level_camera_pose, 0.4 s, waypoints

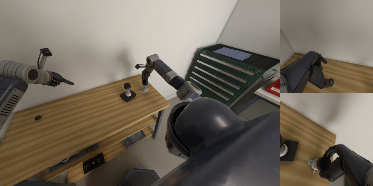R 47 497 656, 5 98 -18, -29 19 94, 43, tips 15 15 124, 24 73 125, 7 73 125, -10 42 57, -22 42 51. L -420 329 435, 31 82 48, 86 -3 -51, 37, tips 15 -11 125, 15 -82 125, 7 -43 74, -10 -40 66, -21 -39 59. Base. Head -41 44. Camera 605, 0 70 72, 100 0 0
R512624414505598482471519594043t500500500i500500500m500500500r500500500l500500500 L395582359531582548586497449037t500500500i500500500m500500500r500500500l500500500 B500500500 E500500

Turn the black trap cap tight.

R512624414489598483548520585029t504534491i498483496m499483495r500501499l501499501 L395582358531582548586497449037r500499499
